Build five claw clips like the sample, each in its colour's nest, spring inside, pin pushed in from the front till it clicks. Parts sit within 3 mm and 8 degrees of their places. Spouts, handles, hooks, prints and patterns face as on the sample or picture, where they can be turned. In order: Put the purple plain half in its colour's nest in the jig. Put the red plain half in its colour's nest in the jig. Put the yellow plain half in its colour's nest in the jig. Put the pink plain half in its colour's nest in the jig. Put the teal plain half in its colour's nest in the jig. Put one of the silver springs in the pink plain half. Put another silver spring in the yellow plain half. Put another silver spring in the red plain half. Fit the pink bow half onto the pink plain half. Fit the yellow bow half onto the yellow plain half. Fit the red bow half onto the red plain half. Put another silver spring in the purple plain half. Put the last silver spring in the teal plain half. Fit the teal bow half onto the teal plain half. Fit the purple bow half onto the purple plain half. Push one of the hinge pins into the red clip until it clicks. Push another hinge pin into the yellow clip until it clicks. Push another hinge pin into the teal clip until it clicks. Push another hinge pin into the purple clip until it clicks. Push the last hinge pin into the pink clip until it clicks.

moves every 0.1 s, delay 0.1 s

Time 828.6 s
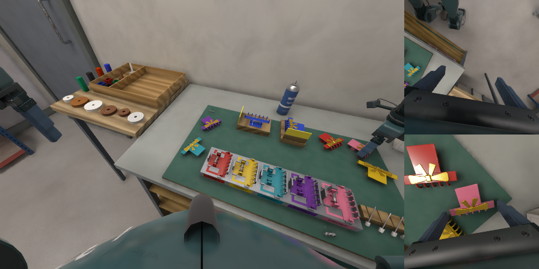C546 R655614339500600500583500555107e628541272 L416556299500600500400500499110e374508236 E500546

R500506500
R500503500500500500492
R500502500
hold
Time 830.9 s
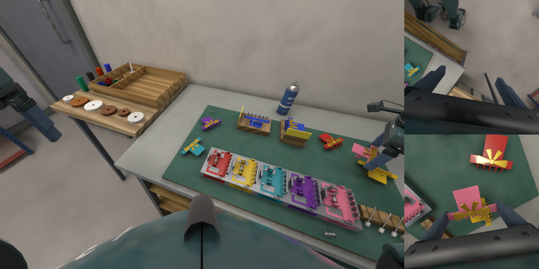C546 R632600318501600501566499575100e636539245 L416556299500600500400500499110e374508236 E500546

R456500461500486501500
R457500461500486501500e498512470
R459501462499486500500e498512475
R461501464499487501500
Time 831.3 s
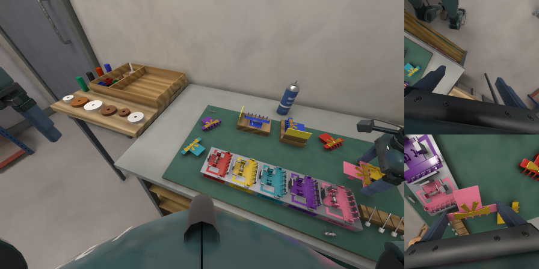C546 R614600301501600501549499587100e637544231 L416556299500600500400500499110e374508236 E500546

R469501471499490501500
R477501479499493501500
R487504488499496500500
R494507495
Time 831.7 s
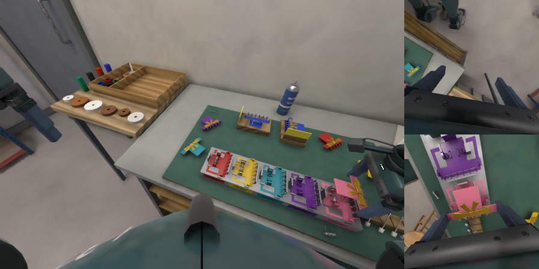C546 R602601290501600500536499593100e636547223 L416556299500600500400500499110e374508236 E500546

R498508498
R500506500
R500505500
R500504500
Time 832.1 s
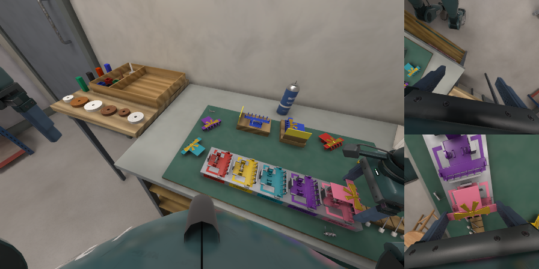C546 R601603289501600500536500593100e636547223 L416556299500600500400500499110e374508236 E500546

R500503500
hold
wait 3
R500501500
R500501499501500501500
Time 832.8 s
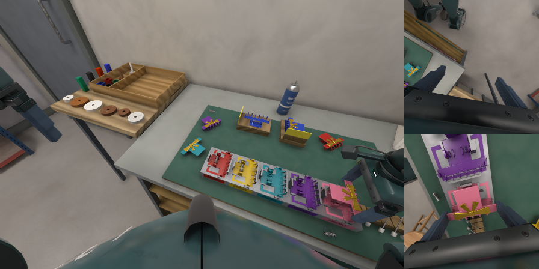C546 R601605289501600500536500593100e636547223 L416556299500600500400500499110e374508236 E500546

R501502499
hold
R500502500
R500502500
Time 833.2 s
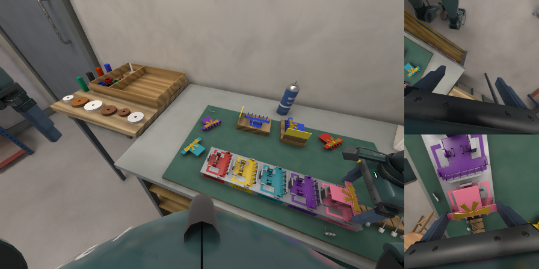C546 R601605289500600501536499593100e636547222 L416556299500600500400500499110e374508236 E500546

R500502500
R500503500
R500504500
R500500500
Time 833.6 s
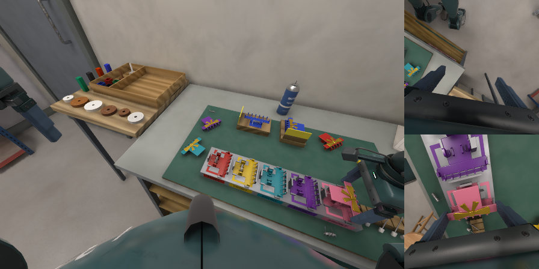C546 R602606289499600501536499593100e636547222 L416556299500600501400500499110e374508236 E500546

hold
hold
hold
hold
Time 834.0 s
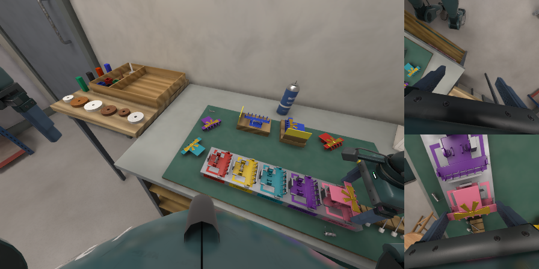C546 R601606289500600501536499593100e636547222 L416556299500600500400500499110e374508236 E500546

hold
R500496500
R500493500
hold
R500501500
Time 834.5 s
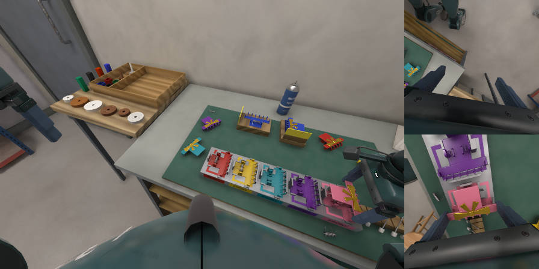C546 R601604289500600501536499593100e636547222 L416556299500600500400500499110e374508236 E500546

hold
hold
hold
hold
R500501500501500499500
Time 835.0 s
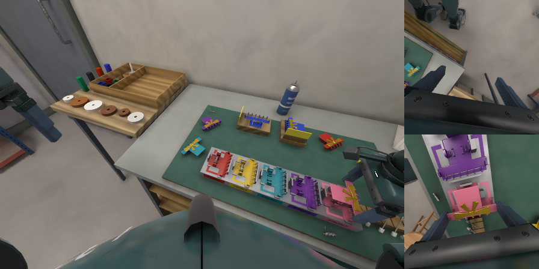C546 R601605289500600501536499593100e636547222 L416556299500600500400500499110e374508236 E500546

R500502500
R500502500
R500502500
R500502501
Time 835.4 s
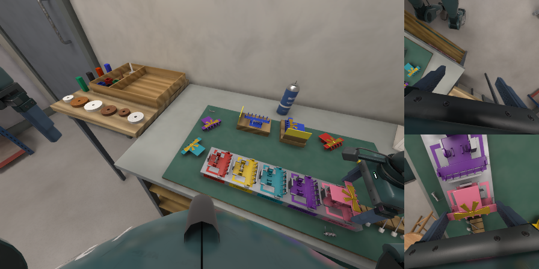C546 R601605289501600502536498593100e636547222 L416556299500600500400500499110e374508236 E500546

R500502500
R500503500
R500503500
R500503500
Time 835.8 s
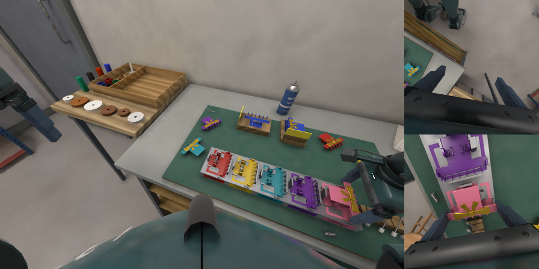C546 R601607289500600502536498593100e636547222 L416556299500600500400500499110e374508236 E500546

R500503500
R500503500
R500503500
R500504500
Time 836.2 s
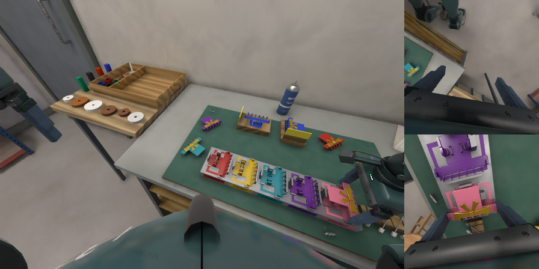C546 R601608289501600502536498593100e636547222 L416556299500600500400500499110e374508236 E500546

R500503500
hold
hold
R500501500500500500510
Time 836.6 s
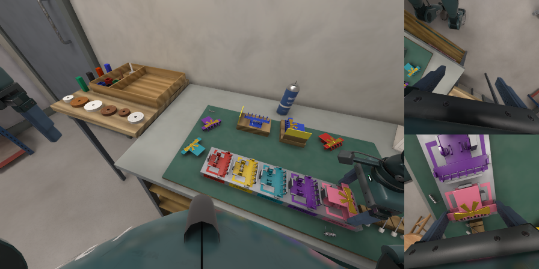C546 R601609289500600501536498593100e636546222 L416556299500600500400500499110e374508236 E500546

R500501500500500500507
hold
hold
R500494500
